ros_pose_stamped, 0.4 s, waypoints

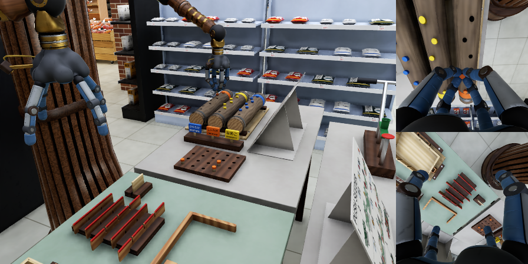R 473 -421 340, 0 0 -100, 0 100 0, 195, tips 0 -110 179, 109 0 179, 0 109 179, -109 0 179. L 413 558 162, 0 0 -100, -68 -73 0, 10, tips 0 16 179, 15 0 179, 0 -14 180, -15 0 179. Base. Camera 1101 -882 621, -45 79 -41, 87 48 -2
right_pose: {position: {x: 0.4734, y: -0.4210, z: 0.3397}, orientation: {x: 0.000, y: -1.000, z: 0.000, w: 0.001}}
right_gripper: {position: 0.1954}
right_thumb: {thumb_x: 0.0000, thumb_y: -0.1096, thumb_z: 0.1789}
right_index: {index_x: 0.1094, index_y: 0.0000, index_z: 0.1790}
right_middle: {middle_x: 0.0000, middle_y: 0.1094, middle_z: 0.1790}
right_ring: {ring_x: -0.1094, ring_y: 0.0000, ring_z: 0.1790}
left_pose: {position: {x: 0.4129, y: 0.5576, z: 0.1615}, orientation: {x: 0.930, y: -0.368, z: 0.002, w: 0.000}}
left_gripper: {position: 0.0102}
left_thumb: {thumb_x: 0.0000, thumb_y: 0.0156, thumb_z: 0.1790}
left_index: {index_x: 0.0147, index_y: 0.0003, index_z: 0.1791}
left_middle: {middle_x: -0.0001, middle_y: -0.0143, middle_z: 0.1798}
left_ring: {ring_x: -0.0155, ring_y: 0.0003, ring_z: 0.1788}
base: {forward: 0.0000, left: 0.0000, turn_left: 0.000}

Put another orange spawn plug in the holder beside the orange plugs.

right_pose: {position: {x: 0.4737, y: -0.4210, z: 0.3396}, orientation: {x: 0.000, y: -1.000, z: 0.000, w: 0.001}}
left_pose: {position: {x: 0.4029, y: 0.5740, z: 0.1385}, orientation: {x: 0.930, y: -0.368, z: 0.000, w: -0.001}}
left_gripper: {position: 0.0000}
left_thumb: {thumb_x: 0.0000, thumb_y: 0.0080, thumb_z: 0.1755}
left_index: {index_x: 0.0050, index_y: 0.0003, index_z: 0.1736}
left_middle: {middle_x: 0.0008, middle_y: -0.0034, middle_z: 0.1740}
left_ring: {ring_x: -0.0068, ring_y: 0.0003, ring_z: 0.1741}
base: {forward: -0.0001, left: 0.0001, turn_left: 0.000}
